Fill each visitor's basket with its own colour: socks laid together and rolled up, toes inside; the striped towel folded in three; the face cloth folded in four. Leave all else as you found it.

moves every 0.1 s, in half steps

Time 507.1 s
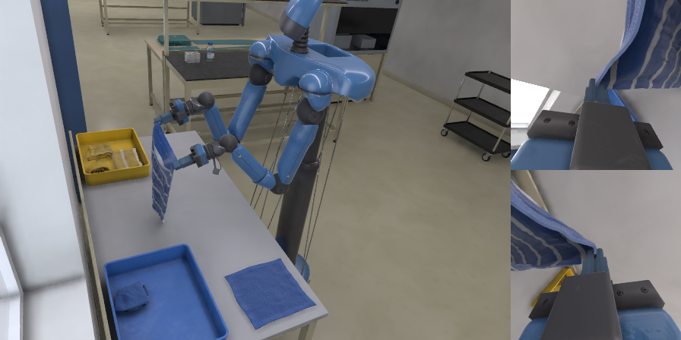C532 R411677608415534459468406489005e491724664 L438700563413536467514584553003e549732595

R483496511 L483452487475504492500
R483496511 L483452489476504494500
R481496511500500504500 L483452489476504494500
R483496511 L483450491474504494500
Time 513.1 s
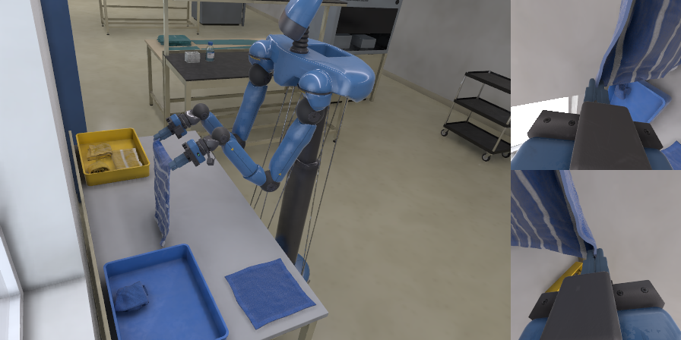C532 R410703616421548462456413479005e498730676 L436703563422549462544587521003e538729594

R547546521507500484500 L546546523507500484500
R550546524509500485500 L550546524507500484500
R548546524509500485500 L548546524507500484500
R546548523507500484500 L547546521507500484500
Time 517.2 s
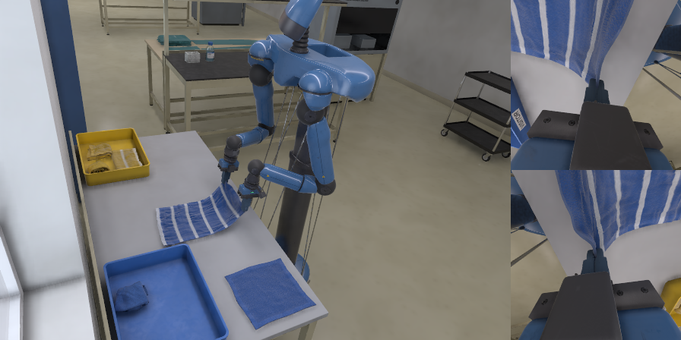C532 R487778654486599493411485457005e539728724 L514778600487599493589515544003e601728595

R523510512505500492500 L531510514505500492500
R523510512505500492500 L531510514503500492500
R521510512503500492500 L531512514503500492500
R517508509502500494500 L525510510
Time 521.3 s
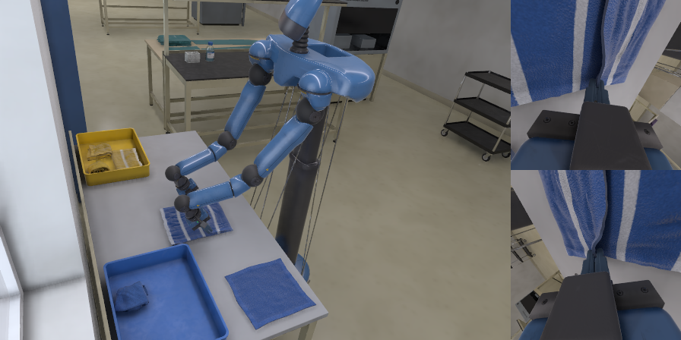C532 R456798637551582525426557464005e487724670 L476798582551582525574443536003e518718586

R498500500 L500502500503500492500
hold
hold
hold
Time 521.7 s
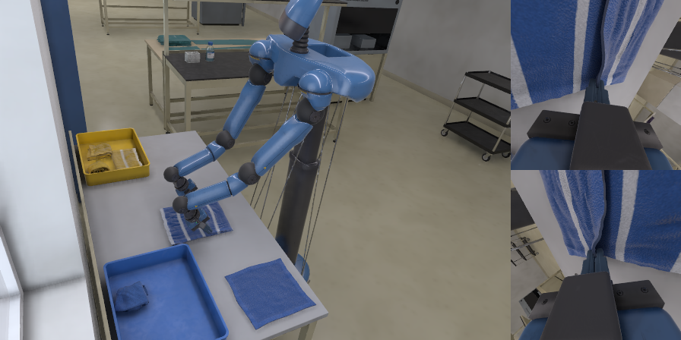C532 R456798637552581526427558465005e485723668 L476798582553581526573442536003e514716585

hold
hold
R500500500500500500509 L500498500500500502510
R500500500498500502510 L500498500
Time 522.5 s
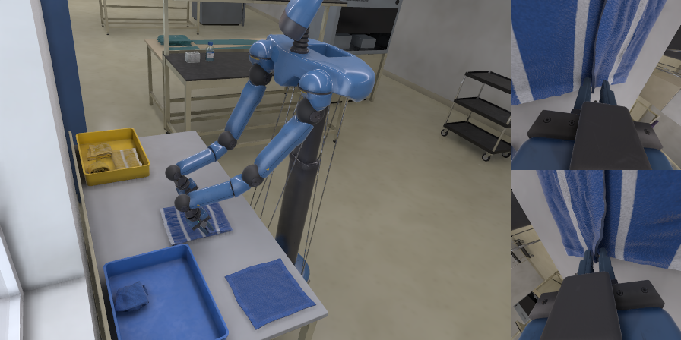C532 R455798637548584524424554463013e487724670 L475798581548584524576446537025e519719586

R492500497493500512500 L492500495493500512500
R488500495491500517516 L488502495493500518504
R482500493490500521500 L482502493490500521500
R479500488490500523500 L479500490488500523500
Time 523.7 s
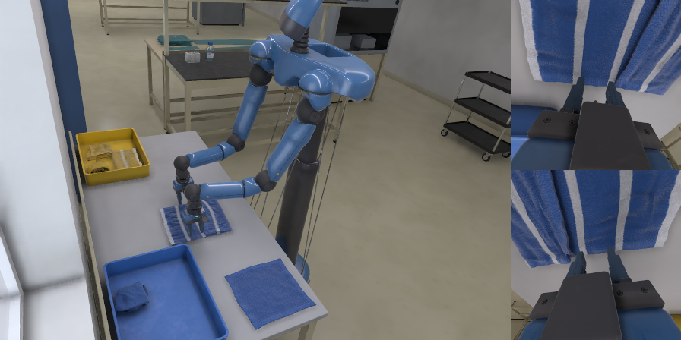C532 R439795629505600502410506457046e498730677 L459795574506600503590494544045e533727591

R458466477495500512500 L463468481495500514500
R467474484497500510500 L471472486495500510500
R483486491498500506500 L484484493
R496494498
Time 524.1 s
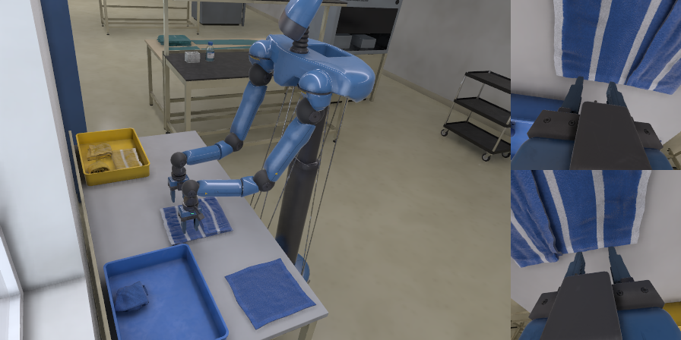C532 R432790625500600500410500457046e495729675 L454790571500600500590500544045e532726590

hold
hold
hold
hold
R519502511498500502500
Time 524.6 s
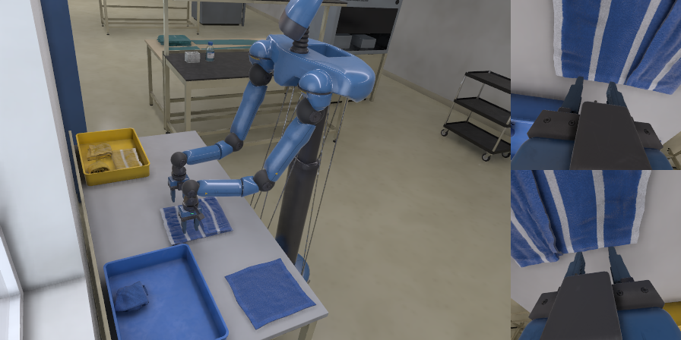C532 R433790626500600500410500457046e495729675 L454790571500600500590500544045e532726590

R538502523498500506500
R556504530495500512500
R564508535493500514500
R556512532493500514500 L502498500
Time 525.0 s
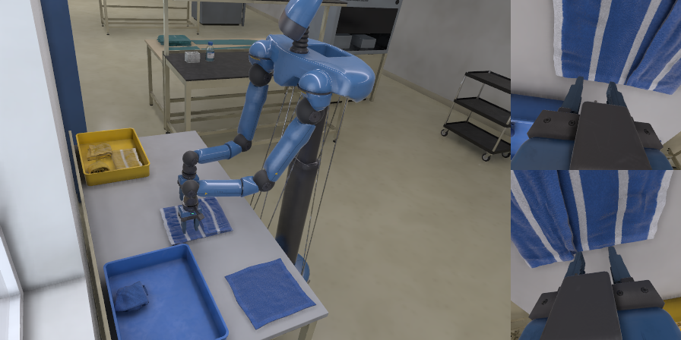C532 R444791632492600496410492457046e509733686 L454790571500600500590500544045e532726590

R542516525495500512500
R533528516
R525536512
R516530507
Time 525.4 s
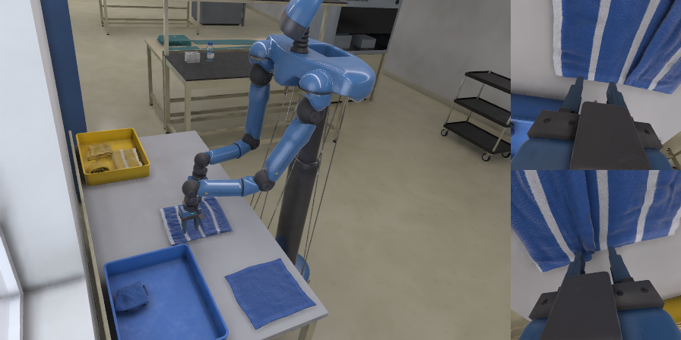C532 R451797636487599494411486457046e518734693 L454790571500600500590500544045e532726590

R506518502
R494508498
R484502493
R477500488
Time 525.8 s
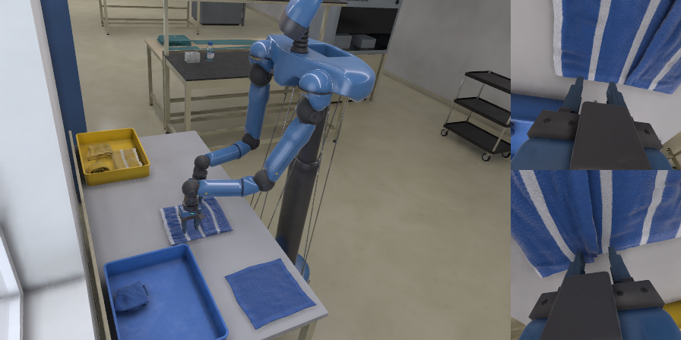C532 R451800636487599494411486457046e517734692 L454790571500600500590500544045e532726590

R473500488
R469500486
R467498484
R461488479500500496500 L494500498
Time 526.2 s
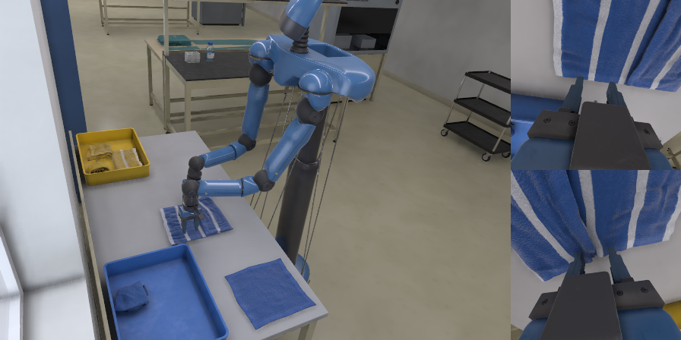C532 R444800632488599494411486457046e512734688 L454790571500600500590500544045e532726590

R456480475503500492500 L486502493
R448474470505500492500 L479504488
R444474470505500492500 L473506486
R444484468505502492500 L469510486
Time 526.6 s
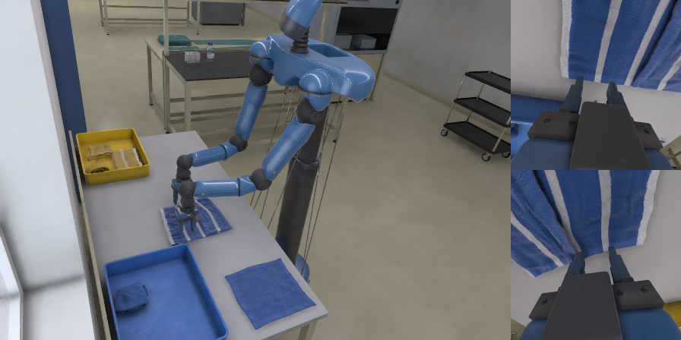C532 R433795626493600497410493457046e499730678 L450791569500600500590500544045e527724588

R446496468503504492500 L469514486
R446506470502504494500 L467518486
R448512470502504496500 L465522483
R458514475502502496500 L469520486
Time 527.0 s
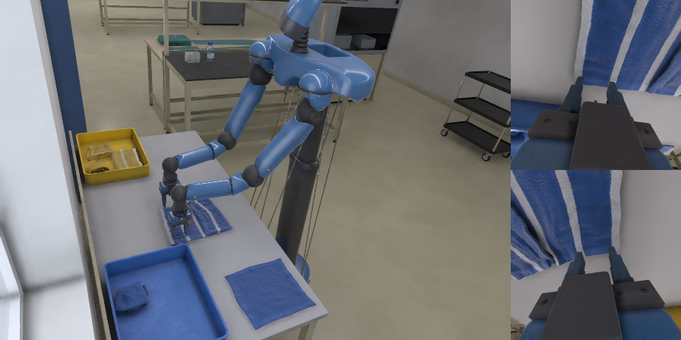C532 R423795620498600499409498459046e484723668 L444795566500600500590500544045e517718585

R469512482 L479516488
R485506491500502498500 L490508493
hold
hold
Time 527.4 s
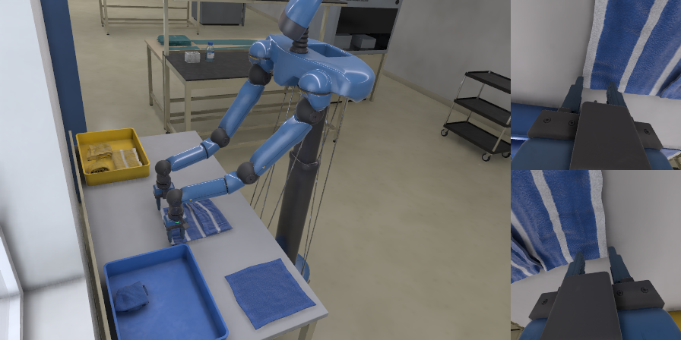C532 R417798617500600500408500460046e478718664 L440798564500600500590500544045e513714584

hold
hold
R500516500 L498516500
R500530500 L498530500
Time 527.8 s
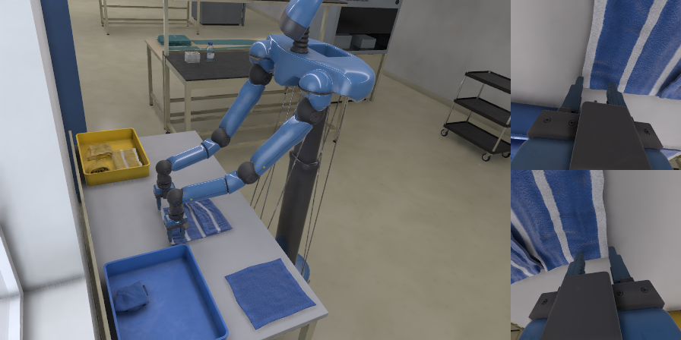C532 R417798617500600500408500460046e478718663 L440798564500600500590500544045e512714584

R500526500 L500526500
R498514500500500502491 L502514500500500502491
R502504500
R506502502500500500490 L504502502500500500490
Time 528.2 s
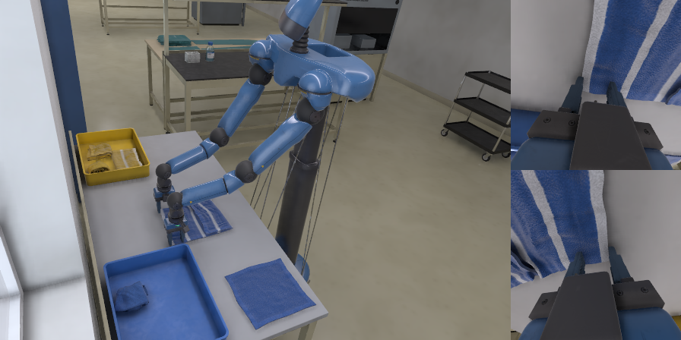C532 R417802617499600500408499460046e477717663 L440802564499600500590501544045e511712583

R506504502 L506502502
R506502502500500500490 L506502502500500500490
R508502503500500500490 L508504505500500500490
R508502505500500500490 L508502505500500500490
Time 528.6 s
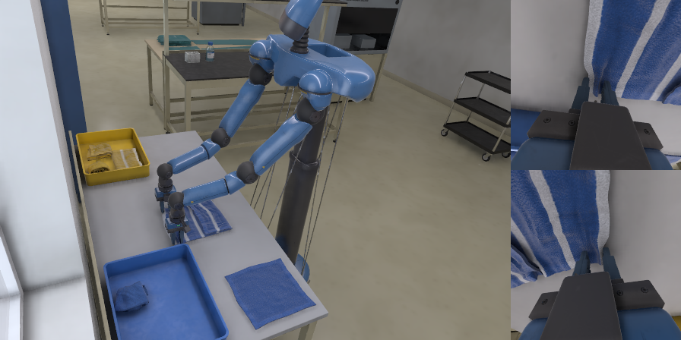C532 R418802617500600500408500460027e479718663 L441802564500600500590500544025e513714584

R508502505500500500490 L510502505500500500490
R510502505500500500490 L508502505500500500492
R510502505500500500492 L508502505500500500492
R508502505500500500493 L508502503
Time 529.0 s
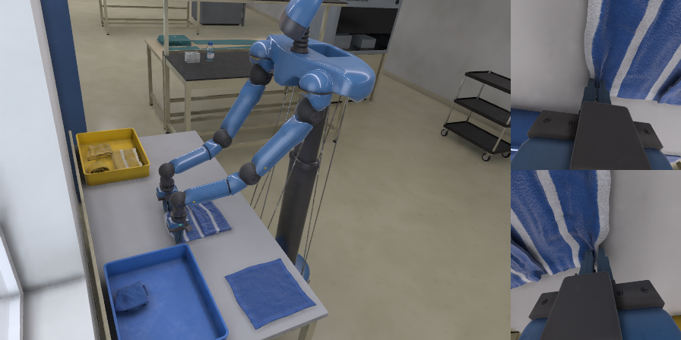C532 R420802618499600500408499460011e481720665 L442802565499600500590501544006e515716585

R508502505500500498495 L508502503
R508504503 L508502503
L506502502
hold
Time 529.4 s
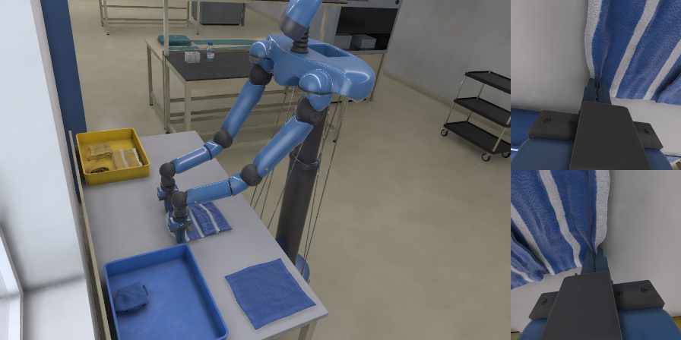C532 R421802618500600499408499460006e482721666 L444802566499600500590501544006e517717585

R502502502502500500490
hold
hold
R498496500498498502500 L500496500498500502500
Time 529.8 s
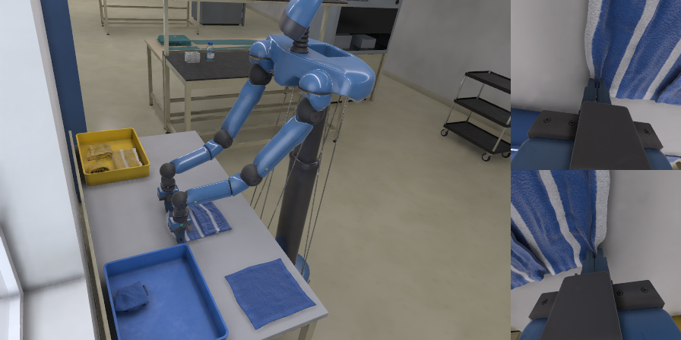C532 R421802619499600500408500460005e482721665 L444802566499600500590501544006e517717585

R496490500498498506500 L500488500498500504500
R490482497497498508500 L498482500495500508500
R486476495495496512500 L498478500495500512500
R482478493493496514500 L498480500495500512500
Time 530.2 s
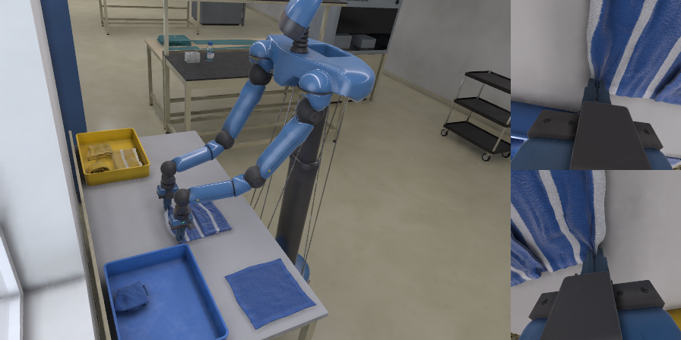C532 R419799618494600497409493458005e484723667 L443799566494600497590507544006e522721587

R478484492493496514500 L496484498493500514495
R475490492493498516500 L490490495491500515500
R475494490493500518500 L484494493493500516500
R473494488491500517500 L477494488493500518500
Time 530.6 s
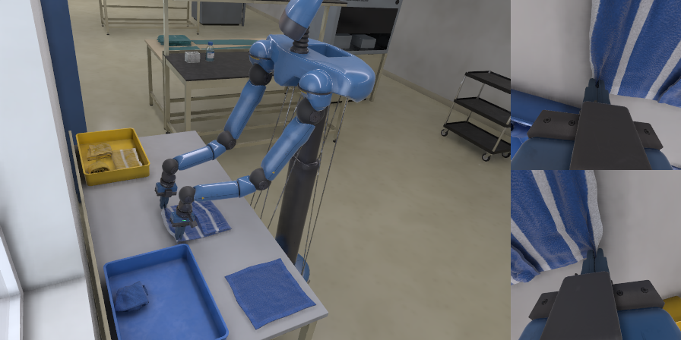C532 R414796616483598492411481458005e486724669 L441796565483598492588519543004e528724589

R469494486491500517500 L475494486491500517500
R475496490493500516500 L477496488493500514500
R482498493495500512500 L483496491495500512500
R490500495 L490498493
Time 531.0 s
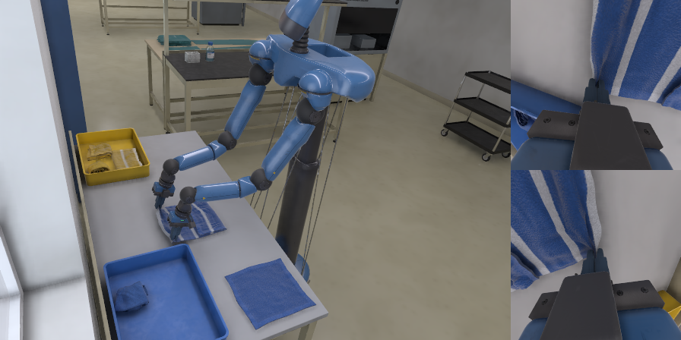C532 R409796614473595487414470459005e487724669 L437796562474596487586529542004e529725589

hold
hold
hold
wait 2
R504488500500498500500 L504488500500498500500
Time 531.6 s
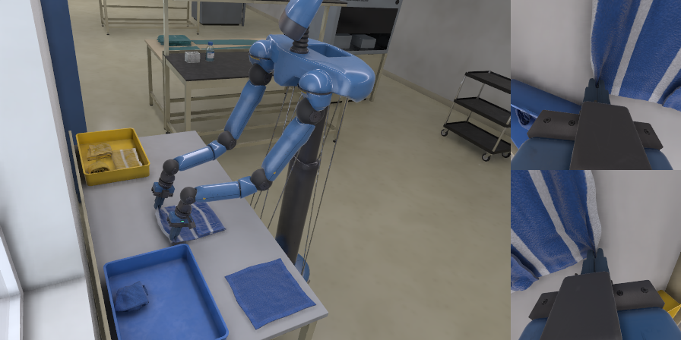C532 R408796613472595486414469459005e487724669 L436796562472595487585531542004e529725589

R508478501502494498500 L508478503500494498500
R512468501502490498500 L516468505500492498500
R516462503502490498500 L520462505502490498500
R520462507500492498500 L524462508502490498500
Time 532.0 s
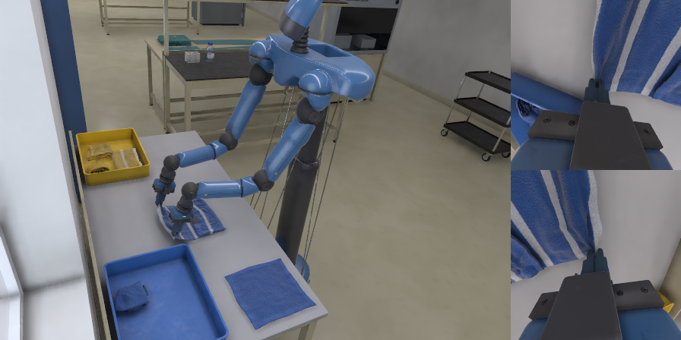C532 R410789614474596486416471454005e488725671 L439789563474596486583529547004e532726590

R521464510500494498500 L525464512
R525466514500496500500 L529468516498498500500
R529468516498498504500 L531468518498498502500
R533474520 L535474521
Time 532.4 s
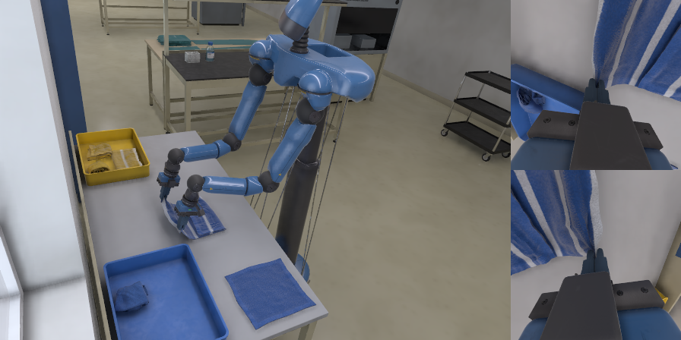C532 R416782616474595485418470451005e494728675 L445782566475595485582530549004e538729592

R535478521498500504500 L536478523498500504500
R535484521498500506500 L537484521495500508500
R533490520495500508500 L535490521495500510500
R535494521495500510500 L536494523495500510500
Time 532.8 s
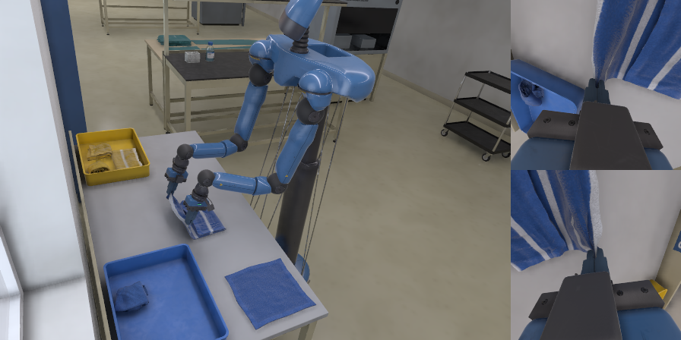C532 R423778621470594482419466452005e503732681 L453778570470594482581535548004e549732595

R537496521495500510500 L538494523495500510500
R537496521493500510500 L538496523493500510500
R535496521493498512500 L536498523493498510500
R535502521493498514500 L537502521493500512500
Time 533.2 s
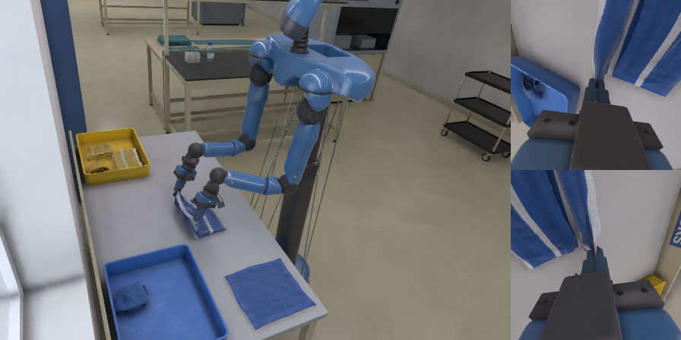C532 R431777626463591478422457454005e513734690 L461777576464591478578542547004e561734598

R535508521493500514500 L535508521493500514500
R535514521491500513500 L535514521493500516500
R535520519491500513500 L533518520491500515500
R533522518491500513500 L533522518491500513500
